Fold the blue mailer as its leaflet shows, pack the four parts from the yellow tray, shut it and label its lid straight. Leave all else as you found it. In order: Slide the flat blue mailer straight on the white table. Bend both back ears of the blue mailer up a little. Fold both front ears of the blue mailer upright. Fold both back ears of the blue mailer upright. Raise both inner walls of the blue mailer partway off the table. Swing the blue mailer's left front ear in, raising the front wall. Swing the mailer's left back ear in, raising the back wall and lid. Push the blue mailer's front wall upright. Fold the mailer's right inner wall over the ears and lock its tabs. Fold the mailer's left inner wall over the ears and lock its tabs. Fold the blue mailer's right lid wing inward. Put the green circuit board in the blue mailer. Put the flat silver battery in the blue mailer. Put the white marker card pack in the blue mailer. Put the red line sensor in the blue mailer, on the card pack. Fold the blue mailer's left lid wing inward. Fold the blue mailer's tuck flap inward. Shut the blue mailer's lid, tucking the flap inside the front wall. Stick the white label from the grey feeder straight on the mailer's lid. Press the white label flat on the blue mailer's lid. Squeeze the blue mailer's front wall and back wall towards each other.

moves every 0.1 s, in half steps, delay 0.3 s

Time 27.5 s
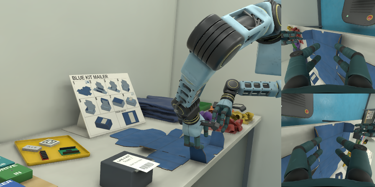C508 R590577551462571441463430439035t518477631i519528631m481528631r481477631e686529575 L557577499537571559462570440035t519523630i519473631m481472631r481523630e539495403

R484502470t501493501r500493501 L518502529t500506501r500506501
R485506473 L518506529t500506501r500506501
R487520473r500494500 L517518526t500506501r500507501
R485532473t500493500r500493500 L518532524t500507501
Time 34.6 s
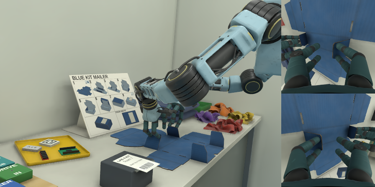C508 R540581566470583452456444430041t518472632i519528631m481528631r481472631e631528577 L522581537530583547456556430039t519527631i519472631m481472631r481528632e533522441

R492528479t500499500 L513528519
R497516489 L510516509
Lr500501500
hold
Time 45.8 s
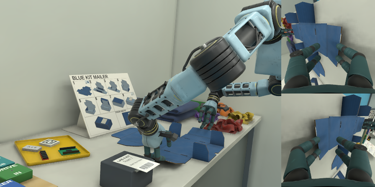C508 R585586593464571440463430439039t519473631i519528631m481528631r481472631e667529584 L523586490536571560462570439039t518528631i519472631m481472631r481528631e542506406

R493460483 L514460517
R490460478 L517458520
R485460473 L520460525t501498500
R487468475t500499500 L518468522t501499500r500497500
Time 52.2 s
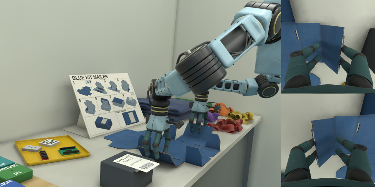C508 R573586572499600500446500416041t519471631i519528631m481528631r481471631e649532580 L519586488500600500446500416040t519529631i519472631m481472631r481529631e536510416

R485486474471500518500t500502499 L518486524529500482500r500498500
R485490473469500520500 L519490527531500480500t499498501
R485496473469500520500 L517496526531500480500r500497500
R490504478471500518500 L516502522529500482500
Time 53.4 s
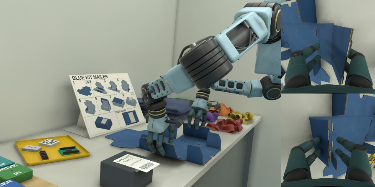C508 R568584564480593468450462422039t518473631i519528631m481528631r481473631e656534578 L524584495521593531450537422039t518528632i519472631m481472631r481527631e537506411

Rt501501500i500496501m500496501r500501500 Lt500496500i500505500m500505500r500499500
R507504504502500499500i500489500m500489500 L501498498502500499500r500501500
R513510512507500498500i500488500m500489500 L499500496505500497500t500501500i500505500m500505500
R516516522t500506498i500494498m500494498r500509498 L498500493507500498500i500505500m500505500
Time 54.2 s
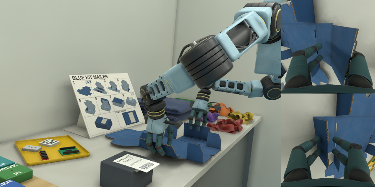C508 R570585566481594471450465421027t519475631i519518631m481518631r481475631e657533578 L524584495521592533450540423033t519527631i519478631m481478631r481528631e537505410

R510528514t500505499i500494499m500494499r500507498 L497500491507498496500i500505500m500505500
R506526506t500506499i500493499m500492499r500508498 L497500491507500496500i500505500m500505500
R504520501t500506499i500492498m500492498r500508498 L498500493i500505500m500505500
Rt500506499i500492498m500492498r500508498 L499498496502500499500i500505500m500505500
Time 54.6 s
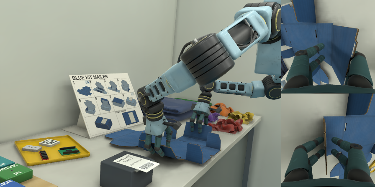C508 R572589571481594471450465421017t519483630i519516629m481515629r481484629e659533579 L523584493524590536451544424028t519528631i519484631m481484631r481528631e537504409

R502504499t500496502i500507503m500507503r500493503 L501498498i500505500m500505500
Ri500510504m500510504r500491504 Li500505500m500505500
R502500501t500494502i500510504m500511504r500490504 Li500505500m500505500
R502498501i500504502m500504502r500496502 Lt500492499i500511495m500511495r500488498
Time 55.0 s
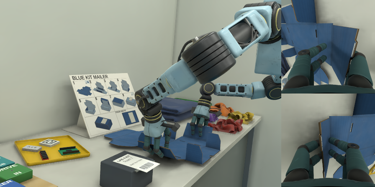C508 R573593572481594471450465421002t519490629i519508627m481508627r481491628e659533579 L522584492526588540452547426022t519528631i519490631m481489631r481528631e538503408

R502500501m500501500r500499500 L501498498t500480494i500525484m500525484r500470490
R504502499501500498500r500502499 L499498498502500499500t500470487i500535471m500535471r500458478
R502504499i500499499 L497498495505500497500t500476488m500528475r500464478
R502504499m500499500 L498500493505500497500t500478489i500526477m500526477
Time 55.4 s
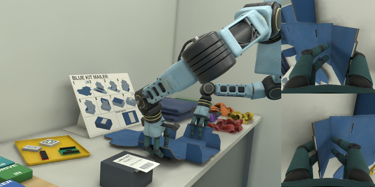C508 R573593572481594471450465421017t519484631i519517631m481517632r481482632e659533579 L522584492525588540452547426013t519526631i519497630m481496630r481526631e538502408

R501502498 L498500493
L501502496500500500500
L504510499490500505500
L507518504479500513500
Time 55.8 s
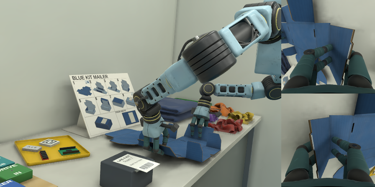C508 R573594571482594471449466421017t519484631i519516631m481516631r481484631e659533579 L521584491526587542453549427000t519517628i519505625m481505625r481517629e538502407

L511522512469500520500
L513520519463500524500
L518516524461500526500
L518510529461500526500
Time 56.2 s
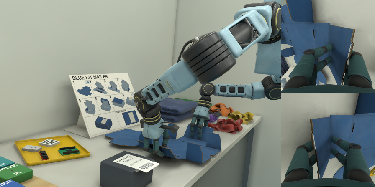C508 R573594571482594471449466421016t519484631i519516631m481516631r481484631e659533578 L521586491525589538452545425000t519517628i519505625m481505625r481517629e538503408

L520506531460500528500
L518502529463500526500
Rt499501500 L514500521474500517500i500525479m500525479
hold
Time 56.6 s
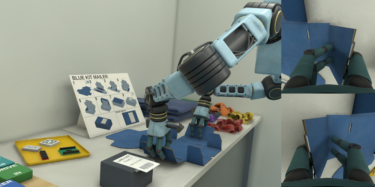C508 R573594571482594471449466421017t519483631i519516631m481516631r481484631e659533578 L523590494512598517447521418000t519517628i519505625m481505625r481517629e537511415

hold
Rt500503500r500503500
Rt500503499r500504499
R502498499t500502499i500496500m500495500r500502499 L502502499498500501500
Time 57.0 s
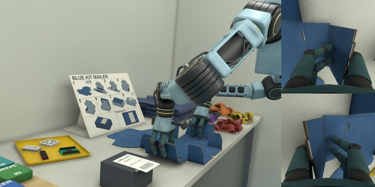C508 R573594572482594471449466421018t518482632i519516631m481516631r481482631e659533579 L525590497500600501446501416000t519517628i519505625m481505625r481517629e537518423

R508494507498500501500r500501499 L502504494484502510500
R514490515497500503500m500495500 L499506489472502517500
R520486525495502503500i500496500m500495500 L500508492464502522500
R522486525495502503500i500496500m500495500 L501506496461500526500
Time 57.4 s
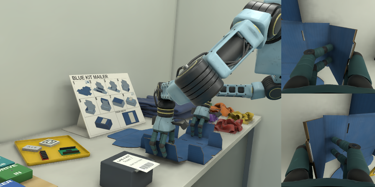C508 R573594572482594471449466421016t518483631i519514631m481514631r481482631e659533579 L525590497499600500446499416000t519517628i519505625m481505625r481517629e537518423

Ri500496500m500495500 L504506501461500526500
Ri500496500m500495499 L504504501461500524500r500465477
Ri500496500m500499499 L502504501464500522500
Ri500496500 L501504498471500520500
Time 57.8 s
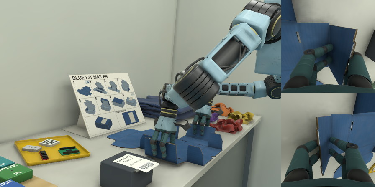C508 R576592575480593469449463422010t518484631i519510631m481508631r481483631e662532580 L524591496487597480447476419000t519517628i519505625m481505625r481517629e537522430

Rt500505498i500493497m500491496r500508497 L499502496492500506500
L500502494514500490500
R502498499t500505498i500494496m500491496r500508497 L499500491532500478500
Rt500504499i500493496m500491496 L499500491537500476500
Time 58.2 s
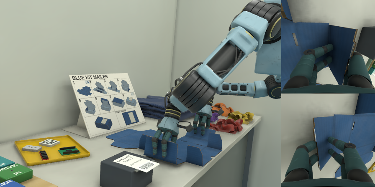C508 R576592576480593469449463422006t518484631i519506631m481507631r481483631e663532581 L524592496475589462452454425000t519517628i519505625m481505625r481517629e538526441

Rt500505499i500492496m500490496r500508498 L498500493539500474500i500524480m500524480
Rt500506498i500492496m500488495r500509497 L498500493539500474500
Ri500491496m500488494r500510497 L497498495542500473500
R501502498t500507497i500490495m500487493r500512495 L497498495542500473500
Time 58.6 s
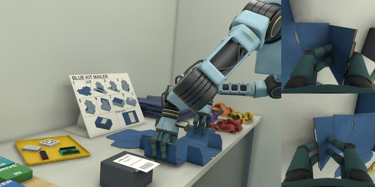C508 R576591576480593469449463422002t518487630i519504629m481504630r481486629e663532581 L524592495485596477448473419000t519517628i519505625m481505625r481517629e537524434

R499504496500500500500t500508497i500490495m500486493r500513495 L499498496542500473500
R498504493502500499500t500509497i500489494m500485492r500514494 L501498498539500474500
R495494490511500493500t500510496i500489494m500485491r500515493 L505498504537500476500
R491482483519500487500i500488494m500484491r500517493 L507500511536500478500
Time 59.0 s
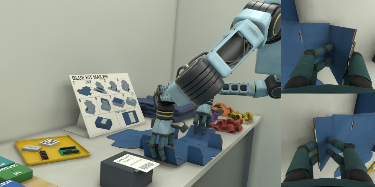C508 R576591576480593469449463422000t518487630i519503629m481503630r481487630e663532581 L524592494500600501445501416000t519517628i519505625m481505625r481517629e537518423

R486468477527500481500t500512495m500484491r500518492 L510500516533498481500
R482460469531500480500i500488493m500483490r500519491 L511500518528498483500
R481454467534500479500t500512495i500485492m500481489r500519491 L510500516518500489500
R479450464531500480500i500483490m500479487r500519491 L509500511
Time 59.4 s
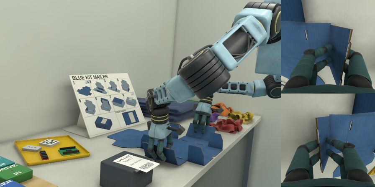C508 R576589575484596475448470420000t518487629i519501628m481501629r481487629e661532581 L525592495514597522447526419000t519517628i519505625m481505625r481517629e538512415

R476452461526500485500t500512495i500481488m500477485r500520490 L510500509
R474456456518498489500t500513494i500479486m500476483r500521489 L510500509i500524481r500464476
R471464451513498491500i500478485m500475482r500522489 L509500511
R474474456t500514494i500477484m500473481r500522488 L509498511498500501500
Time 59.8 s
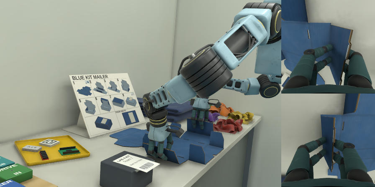C508 R573582570496600494445493417000t518489629i519503630m481503630r481489629e653532581 L526592498520593531449537422000t519517628i519505625m481505625r481517629e539511414

R491490481492500506500i500476483m500472479r500523487 L510488509490500505500
R511504512474500515500t500515493i500474482m500471478r500524487 L513478512479500513500
R526518537466500523500i500473481m500470477r500525486 L520464523471500518500
R532524545464500522500t500516493i500473480m500469476r500526486 L526456537468500522500
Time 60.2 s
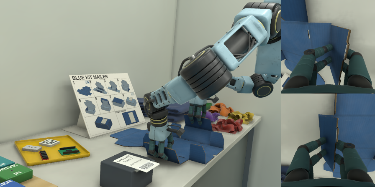C508 R568576564502600502446503416000t518489628i519504630m481503630r481489628e643531578 L526592498520593531449536422000t519517628i519505626m481505625r481517629e539512414

R532528545466500523500t500517492i500472479m500468475r500527485 L530450547468500522500
R529532542468500522500i500471477m500467473r500527484 L531452549471500518500
R525532535473500521500t500518491i500470476m500467472r500528483 L532454552476500516500i500525479m500525479
R519528527476500516500i500469476m500466471r500529483 L534460552481500513500
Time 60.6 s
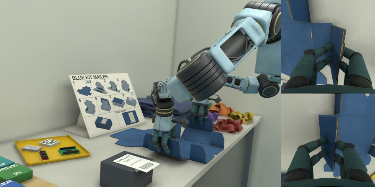C508 R572578569491599485446483417000t518490628i519503630m481503630r481489628e651532581 L529586501510598515447518417000t519517628i519505626m481504626r481517629e537514418

R512520516484500510500t500519490i500468474m500465469r500530481 L538466555484500510500
R506512508 L534474552489500507500
R502506501497500503500t500520489i500467472m500464467r500531479 L524484537493500504500
Ri500467471m500463466r500532479 L513492519
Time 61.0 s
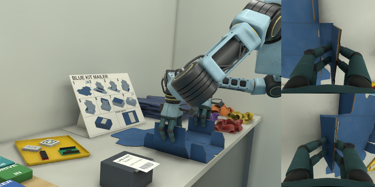C508 R576583575481594471449465421000t518490628i519503629m481502630r481490628e662531582 L533578509501600501446501416000t519517628i519504626m481504626r481516628e536520431

hold
hold
R501498496i500468473m500465468r500531480 L499500496t499480491r500466478
R505494497505502497500t500510495i500483489m500480487r500516492 L488504478505502497500t500490496i500513491m500513491r500482491
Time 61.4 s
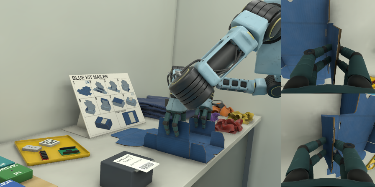C508 R576584576480593469450463422000t518490628i519503629m481502630r481490628e663531582 L537576515498600497446496416000t519517628i519504626m481504626r481516628e536524440

R511492499510502495500t500499500i500501500m500501500r500499500 L478510456507502496500t501500500i500499500m500499500r500501500
R512492502513502491500t500498500i500502500m500502500r500498500 L470518441513502491500t500502500i500498500m500498500r500502500
R511494503515500492500t500496500i500504500m500504500r500496500 L468524440516500488500t500504500i500496500m500496500r500504500
R508498507516500490500t500491501i500516500m500516500r500491501 L470524449519500487500
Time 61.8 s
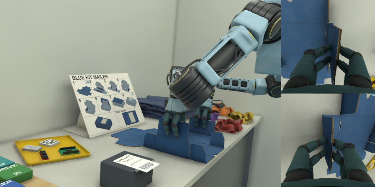C508 R577584576481593470449464422000t518489628i519503629m481502630r481489628e663531582 L536576513499600498446497416000t519517628i519504627m481503627r481517629e536524439

R506500506516500488500t500488502i500517501m500518500r500489502 L474522461520500489500
R505500504511500491500t500494502i500513501m500514500r500493502 L482516471517500491500t500500501i500491502m500491502r500501501
Rt500499501i500506501m500506500r500498501 L488512478513500491500i500482503m500482503r500500501
R502500501502500499500m500502501r500500501 L492506485511500493500t500499502i500482503m500482503r500500502
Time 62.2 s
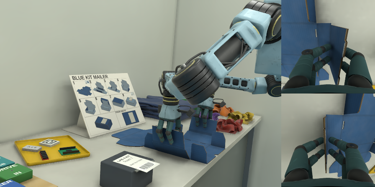C508 R578583577485597479447474419015t518482629i519513630m481512630r481482629e663530583 L531580504505600507445509417005t519521628i519500627m481500627r481521629e535518426

L497504491510500495500t500500501i500487502m500487502
L499500496t500501501i500493501
Li500496501m500496501r500500501
hold
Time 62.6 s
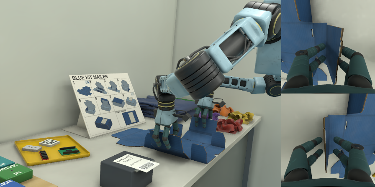C508 R579583577489598483446479418027t518478630i519521631m481522631r481478631e662530583 L528582501510598515446518418021t519521630i519484630m481483630r481521630e536513419

hold
R510478503t500487501i500513500m500513500r500488500 L499478491t500499500i500503499m500503499r500496499
R515454505t500475501i500525500m500524500r500476500 L495458482t500495499i500509498m500508498r500491497
R518420503t501466500i500534500m500534499r500466500 L491432474t500499500i500503499m500502499r500497499
R512402495t501470500i500532500m500533499r500468500 L494422477i500497501m500498501r500503501
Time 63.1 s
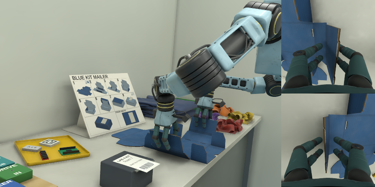C508 R579583578489598483446479418027t518479630i519521631m481522631r481478631e661530583 L528582501511598518446521418027t519522631i519479631m481478631r481522631e536512417

R492408466i500523499m500523499r500477499 L511422491
R470428434501500498500t500490499i500513499r500487499e445512488 L534432506
R451456406503500497500 L559454518498502499500
R443476393m500502500 L577476523496502499500
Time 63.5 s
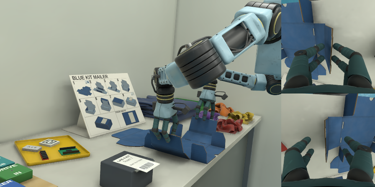C508 R581572578488598483446479418093t519444632i519553632m481553632r481447632e663528586 L527573497510598518446521418021t519520630i519483630m481482630r481517630e534505413

R440494388505500497500 L589492523496500501500
R441508390506500495500 L593500524495500503500
R448536403511500493500 L590510519490500505500
R452564416516500490500 L583520515484500510500
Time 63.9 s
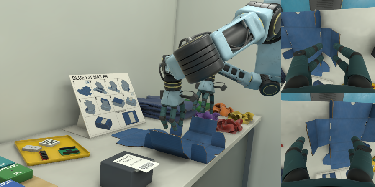C508 R574563565490598484446481418112t519434631i519566631m481566631r481434631e653530583 L535564499511598517446520418025t519520631i519479631m481480631r481521631e534504414

R457588428520500489500 L567528506479500514500
R462592438522500488500 L550528501476500516500
R475568457 L530520497482500511500
R490536478 L515510498
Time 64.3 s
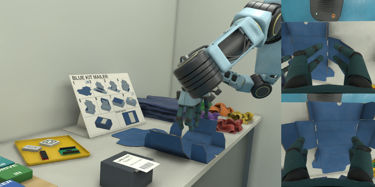C508 R564568548494599490445489417112t519434631i519566631m481566631r481434631e638532574 L550566502508599511445514417025t519521631i519479631m481480631r481521631e536514421

L506502500497500503500
hold
hold
R502500501500500500500
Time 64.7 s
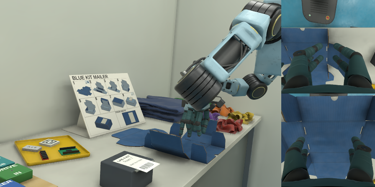C508 R559580540500600500445500417112t519434631i519566631m481566631r481434631e630533567 L556570502500600500445501416025t519521631i519479631m481479631r481521631e538521428

hold
hold
R502526501 L502530499
R501554502 L502560501
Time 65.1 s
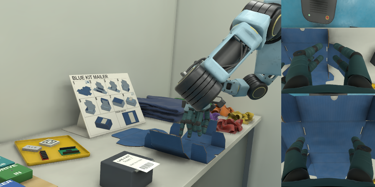C508 R559581540500600500445500417112t519434631i519566631m481566631r481434631e630533567 L556570502500600500445500417025t519521631i519479631m481479631r481521631e538522428

R501576502 L502584501
R501578502 L502582501
R502566501 L502558499
R504550501 L502530499
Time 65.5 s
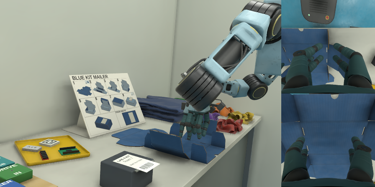C508 R559584540500600500445500417112t519434631i519566631m481566631r481434631e630533566 L556574502500600500445500417025t519521631i519479631m481479631r481521631e539522428

R504528501
hold
R504516501
Rr500502500
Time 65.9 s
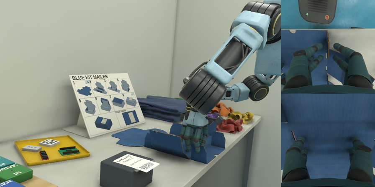C508 R559596540500600500445500417112t519434631i519566631m481567631r481433631e631534564 L556585502500600500445500417025t519521631i519479631m481479631r481521631e541524428

Rt500501501r500502501
Rt500502501i500499500m500499500
Rr500503501
Rr500503501
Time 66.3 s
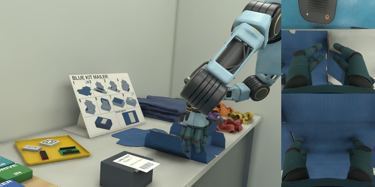C508 R559596540499600500445500417112t519433631i519566631m481566631r481433630e631534564 L556585502500600500445500417025t519521631i519479631m481479631r481521631e541524428

L499498502
Rt500503501i500499501
Rr500504502
Rm500499501 L499500502
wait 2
Ri500498501 Lt500496501i500505500m500505500r500495500
Rm500498501r500504502
Rt499503502 Lt499496500i500505500m500505500r500494500
Rr500505502 Lt499494500i500505500m500505500r500494500
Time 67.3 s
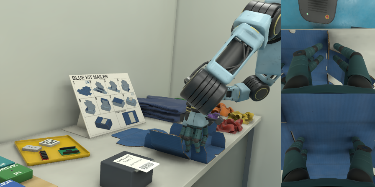C508 R559596540500600500445500417112t519433631i519567631m481567631r481433631e631534564 L556585502500600500445500417025t519521631i519479631m481479631r481521631e541524428

Lt500494500i500505500m500505500r500494500
Ri500498501 Lt500495500i500505500m500505500r500494500
Rt500504501 Lt500494500i500505500m500505500r500494500
Lt500494500i500505500m500505500r500494500
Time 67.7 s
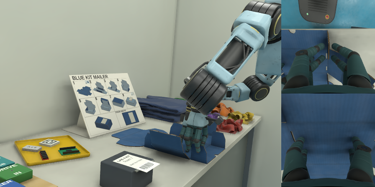C508 R559596540500600500445500417112t518433631i519566631m481566631r481433631e631534564 L556585502500600500445500417015t518515631i519485631m481485631r481515631e541524428

Rr500505501 Lt500494500i500505500m500505500r500495500
Ri500497501 Lt500499500i500503500m500505500
Rm500497501 Lt500497498i500505498m500504498r500496498
Lt500493496i500510495m500508495r500491495
